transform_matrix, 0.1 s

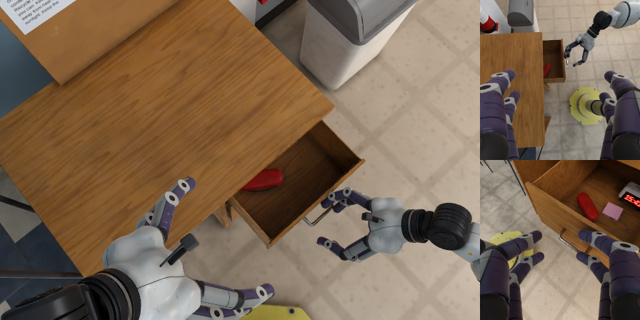R 538 -158 144, 12 66 -74, 98 -18 0, 83, tips 29 -54 235, 29 54 234, -29 54 234, -29 -54 235. L 445 165 625, 34 -48 -81, -81 -58 1, 202, tips 29 117 235, 29 -117 234, -29 -117 234, -29 117 234. Camera 386 123 1396, 27 -1 -96, -2 -100 0
right matrix: 0.136 0.984 0.118 0.538 0.731 -0.180 0.659 -0.158 0.669 -0.004 -0.743 0.144; gripper: 0.083; thumb: 0.029 -0.054 0.235; index: 0.029 0.054 0.234; middle: -0.029 0.054 0.234; ring: -0.029 -0.054 0.235
left matrix: 0.475 -0.814 0.336 0.445 -0.655 -0.581 -0.483 0.165 0.588 0.009 -0.809 0.625; gripper: 0.202; thumb: 0.029 0.117 0.235; index: 0.029 -0.117 0.234; middle: -0.029 -0.117 0.234; ring: -0.029 0.117 0.234

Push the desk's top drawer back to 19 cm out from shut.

right matrix: 0.135 0.984 0.120 0.534 0.730 -0.181 0.659 -0.163 0.670 -0.002 -0.743 0.149; gripper: 0.089; index: 0.029 0.061 0.235; middle: -0.029 0.054 0.235; ring: -0.029 -0.055 0.234
left matrix: 0.475 -0.814 0.335 0.445 -0.655 -0.581 -0.483 0.165 0.588 0.010 -0.809 0.625
